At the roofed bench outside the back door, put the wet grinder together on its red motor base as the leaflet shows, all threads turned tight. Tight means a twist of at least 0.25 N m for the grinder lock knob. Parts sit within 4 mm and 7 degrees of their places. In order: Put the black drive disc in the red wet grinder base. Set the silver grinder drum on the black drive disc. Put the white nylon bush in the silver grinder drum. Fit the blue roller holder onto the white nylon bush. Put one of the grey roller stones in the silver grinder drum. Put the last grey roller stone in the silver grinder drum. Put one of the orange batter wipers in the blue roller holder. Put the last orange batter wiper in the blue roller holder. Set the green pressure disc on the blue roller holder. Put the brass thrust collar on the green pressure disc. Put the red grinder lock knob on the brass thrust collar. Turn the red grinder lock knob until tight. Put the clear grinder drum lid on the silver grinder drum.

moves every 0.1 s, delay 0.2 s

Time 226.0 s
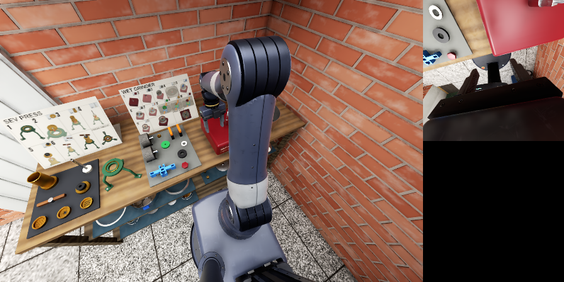C554 R506634366511598481588499547072e519531309

R449532493494494496500
R449533493494494497500
R451532493494495497500
R457528494495495497500
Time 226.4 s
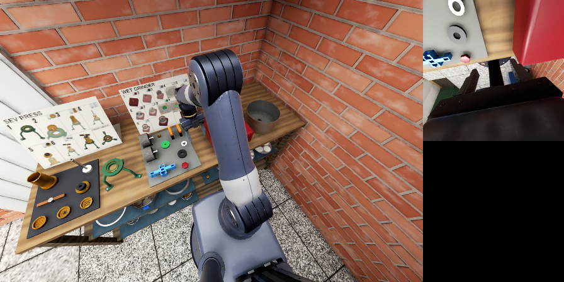C554 R483648363519595474583499555072e504541321

R465522495496496498500
R475515496497497499500
R485510497498498499500
R492506498
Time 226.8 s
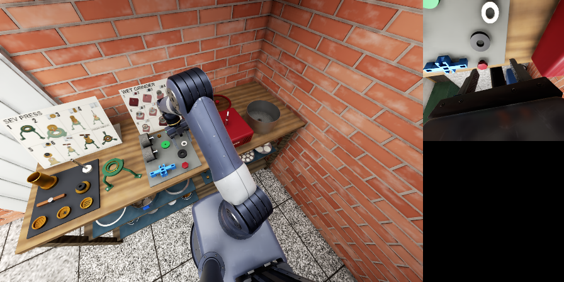C554 R464661360526591468579499561072e489554328

R496503499
R498501500
hold
R501499499499500500500
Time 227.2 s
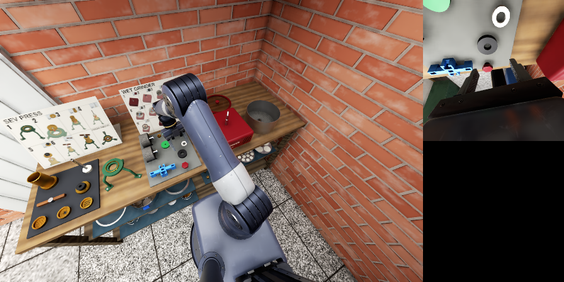C554 R459664360528590467578499563072e485558329

hold
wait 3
R502499499
R502498499
hold
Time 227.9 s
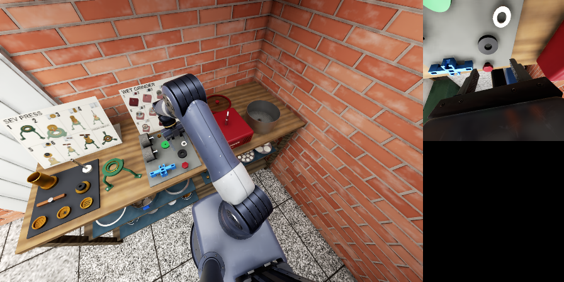C554 R459664360528590466578500563072e484558329

hold
R501501499
R500507497
R499515496
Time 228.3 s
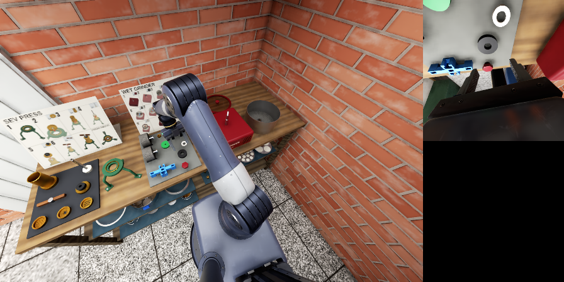C554 R459664360528590466578500563072e485558329

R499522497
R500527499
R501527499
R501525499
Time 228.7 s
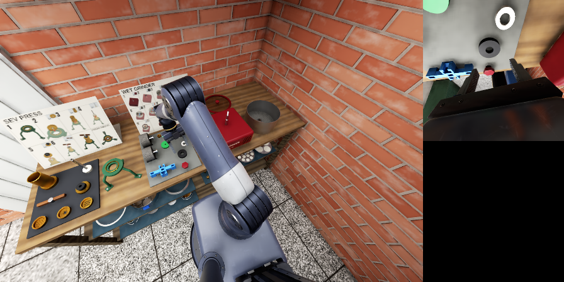C554 R459669359528590466578500563072e483561331

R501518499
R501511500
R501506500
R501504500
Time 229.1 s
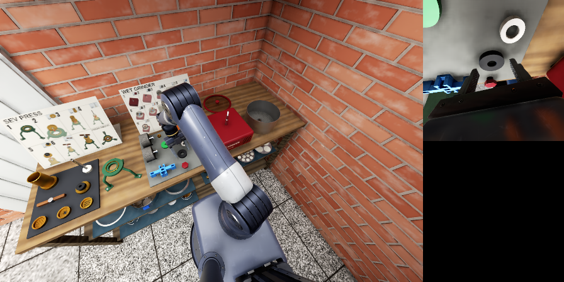C554 R459681359528590466578500563072e480568334

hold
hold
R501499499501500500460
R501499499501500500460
